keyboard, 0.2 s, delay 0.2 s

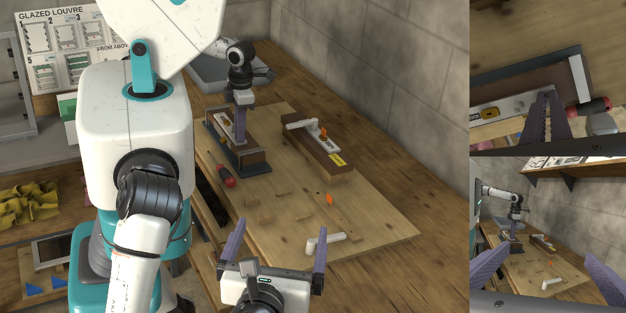R 83 621 700, 24 7 97, 97 -5 -23, 128. L 19 834 1352, 0 100 0, 24 0 -97, 8. Base. Camera 933, 0 56 83, 100 0 0

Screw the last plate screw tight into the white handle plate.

L> e7 z15
